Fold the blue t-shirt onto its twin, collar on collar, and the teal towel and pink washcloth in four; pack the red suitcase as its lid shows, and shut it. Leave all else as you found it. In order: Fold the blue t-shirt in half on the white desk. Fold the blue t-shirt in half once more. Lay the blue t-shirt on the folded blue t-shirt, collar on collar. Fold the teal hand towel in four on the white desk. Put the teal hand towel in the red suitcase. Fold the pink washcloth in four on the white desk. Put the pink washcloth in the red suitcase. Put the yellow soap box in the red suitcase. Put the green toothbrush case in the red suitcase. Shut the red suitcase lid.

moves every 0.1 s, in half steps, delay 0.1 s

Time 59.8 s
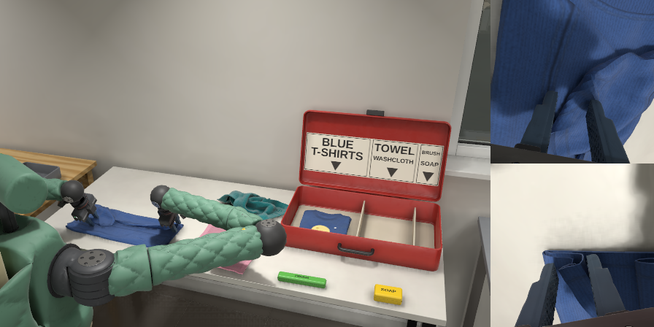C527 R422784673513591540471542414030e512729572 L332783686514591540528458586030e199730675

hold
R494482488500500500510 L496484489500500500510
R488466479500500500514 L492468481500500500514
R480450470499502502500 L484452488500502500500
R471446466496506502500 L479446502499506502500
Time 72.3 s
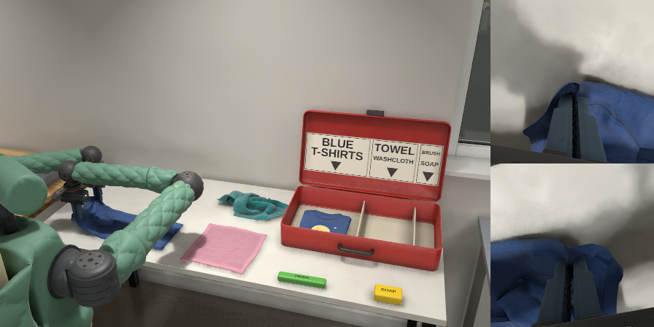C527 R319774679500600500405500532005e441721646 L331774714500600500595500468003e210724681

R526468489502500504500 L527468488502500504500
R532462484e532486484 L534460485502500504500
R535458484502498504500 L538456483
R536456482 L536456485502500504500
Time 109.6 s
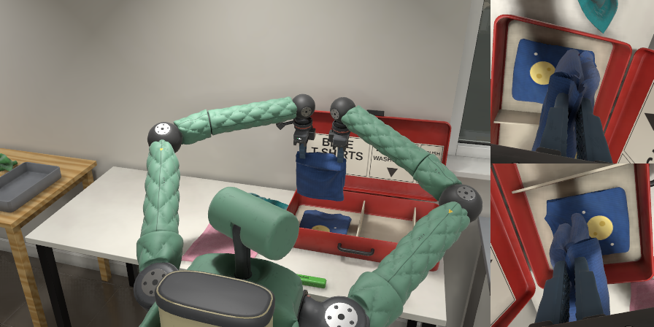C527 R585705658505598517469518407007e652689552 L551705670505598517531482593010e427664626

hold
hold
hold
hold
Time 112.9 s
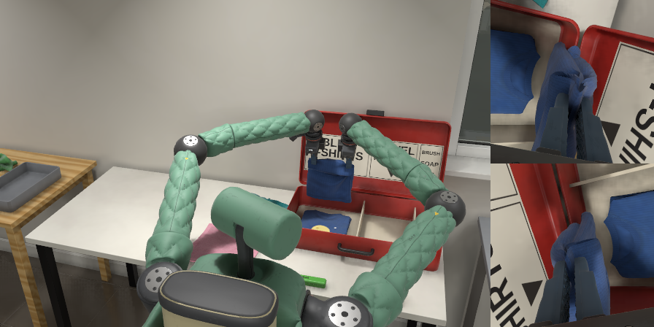C527 R600729693510595529470530410007e645701563 L566729704509595529530470590010e446680633

L497496498
R497496498
hold
hold
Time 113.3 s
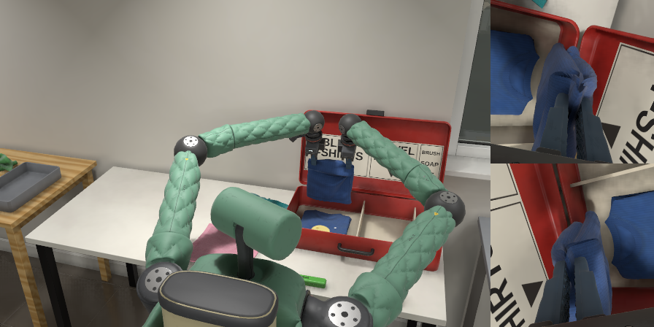C527 R600729693510595529470531410007e645701563 L566729704510595529530469590010e446680633

hold
hold
hold
hold
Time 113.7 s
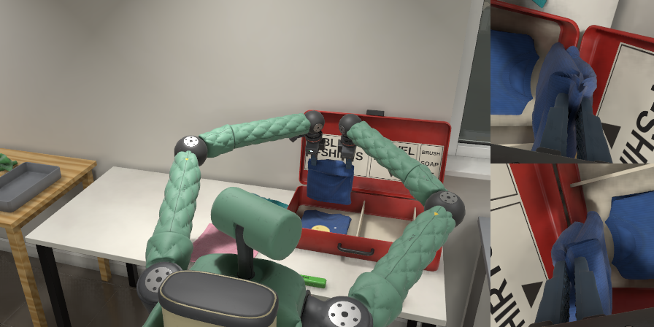C527 R600729693510595529470531410007e645701563 L566729704510595529530470590010e446680633

hold
hold
hold
hold
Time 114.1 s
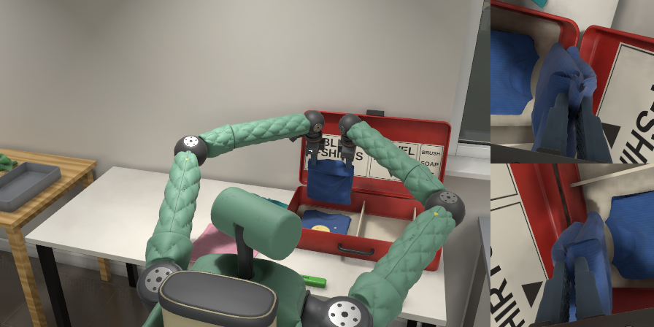C527 R600729693510595529470531410007e645701563 L566729704510595529530470590010e446680633

hold
hold
hold
hold
hold
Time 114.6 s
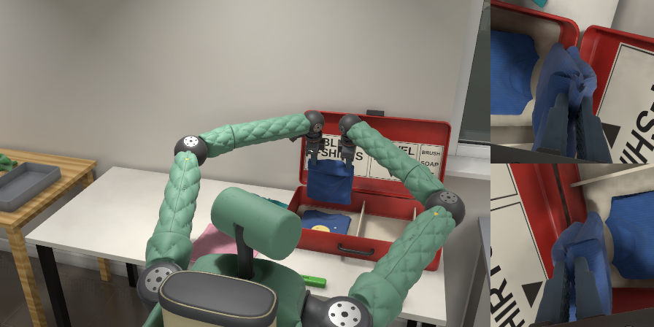C527 R600729693510595529470531410007e645701563 L566729704510595529530470590010e446680633

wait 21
R496502495 L496504495
R494510491 L494510491
R494520485 L491520486
R493526482497498500500 L490526483497500500500
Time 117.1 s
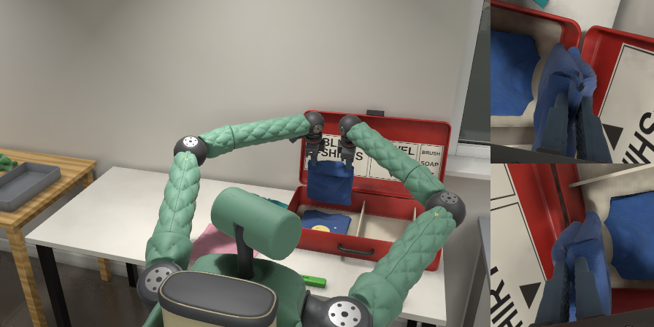C527 R599731692510595529470531410007e647702562 L566731703509595529530470590010e444681633

R493528480 L490530480
R491528478497500500500 L491528478
R490528477497500500500 L490528477497500500500e502520507
R488526476 L490526477
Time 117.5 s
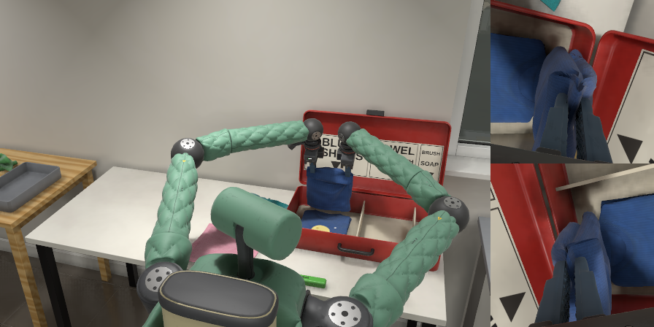C527 R598737688509596527470529409007e649706561 L564738699509596528530471591010e441683634

R491526476497500500500e503516500 L491526476497498500500
R489526474496500502500 L489526474497498500500
R489524474494500501500 L489526474496500502500
R488526473494498501500 L489526474494500501500
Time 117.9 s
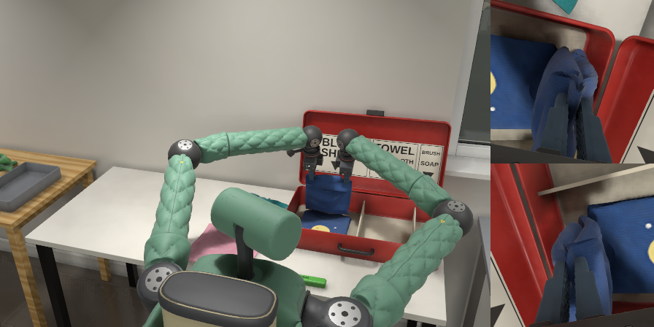C527 R597743683508596525470527409007e652708558 L563743694508596525530473591010e439685634

R489526474496500502500 L489526474494500501500
R490526473496500502500 L488524473e502518507
R490524473496500502500 L489522474496500502500e504516505
R489524472494498501500 L489524472e505518506
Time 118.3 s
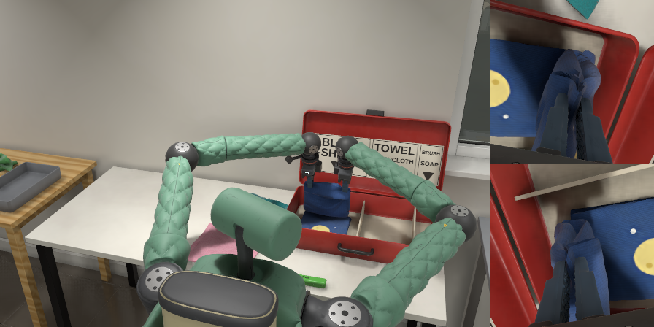C527 R595749678507597522469523408007e654711556 L561750689508597522531476592010e436686635

R489524474 L490526473496498502500
R489526474497500500500 L490526473
R489524474496500502500 L489524474494500501500
R490524473494500501500 L488524473
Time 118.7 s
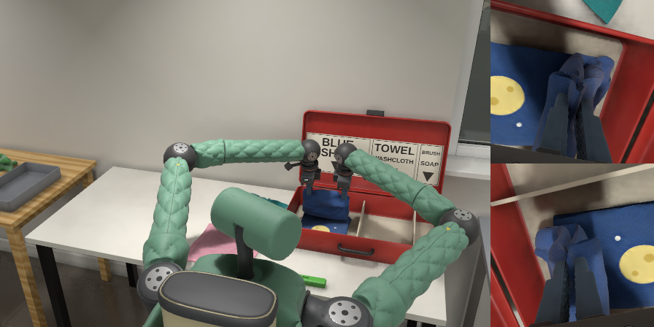C527 R593755673506598520469521407007e656714554 L559755684506598520531479593010e434688636

R490522473494500501500 L488524473494500501500
R490524473 L490524473
R489524472496500502500 L490524473496498502500e504518505
R489524472 L490524473e502516504
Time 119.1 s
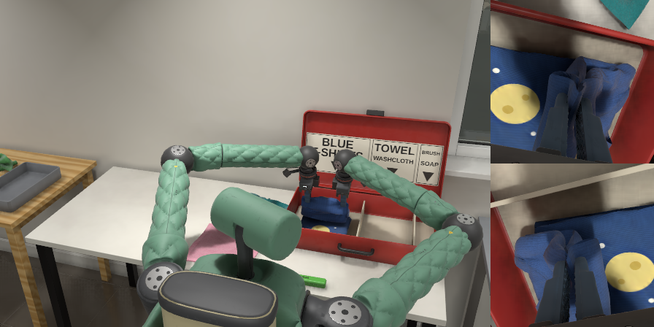C527 R591761667506598517469518407007e658717552 L557761679506598517531482593010e432691636

R489522472497500500500 L489522472497500500500e504518505
R489524472497498500500 L489524472494500501500e501522506
R489522472494498501500 L489522472
R489524472494500501500 L489524472496500502500
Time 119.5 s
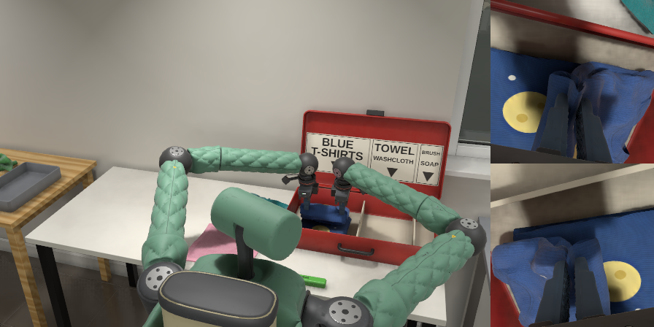C527 R589766662505599515469516406007e660719550 L556766673505599514531485594010e431692637

R489524472494500501500 L487524470496500502500
R489522472496500502500e501512498 L489524472494500501500
R489520472496500502500e501512498 L489522472e501524506
R489522472496500502500 L487524470496500502500e504518505
